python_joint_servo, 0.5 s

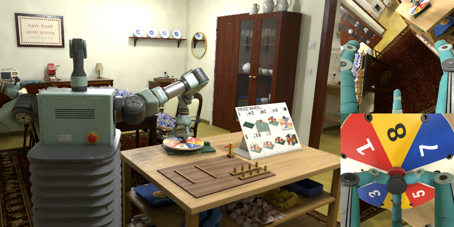R joints -49 124 19 90 -83 68 37, 455 -498 66, 0 0 -100, -73 68 0, 27, tips 0 -23 131, 19 10 131, -18 9 132. L joints 33 59 11 106 -93 102 -165, 436 310 317, 39 -85 -35, -92 -33 -21, 142, tips 0 82 147, 71 -41 147, -71 -41 147. Torso joints 317. Base. Camera -1226 -269 572, 97 -9 -20, -9 -100 2
right.servo_j([-0.858, 2.160, 0.336, 1.568, -1.457, 1.188, 0.639])
right.gripper.move(0.027)
right.move_thumb(0.000, -0.023, 0.131)
right.move_index(0.019, 0.010, 0.131)
right.move_middle(-0.018, 0.009, 0.132)
left.servo_j([0.569, 1.038, 0.197, 1.848, -1.625, 1.773, -2.887])
left.gripper.move(0.142)
left.move_thumb(0.000, 0.082, 0.147)
left.move_index(0.071, -0.041, 0.147)
left.move_middle(-0.071, -0.041, 0.147)
torso.move(0.317)
base.move(0.000, 0.000, 0.000)

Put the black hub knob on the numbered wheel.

right.servo_j([-0.842, 2.183, 0.290, 1.566, -1.409, 1.151, 1.840])
right.gripper.move(0.012)
right.move_thumb(0.000, -0.015, 0.127)
right.move_index(0.011, 0.003, 0.126)
right.move_middle(-0.009, 0.000, 0.125)
left.servo_j([0.569, 1.039, 0.199, 1.851, -1.624, 1.773, -2.884])
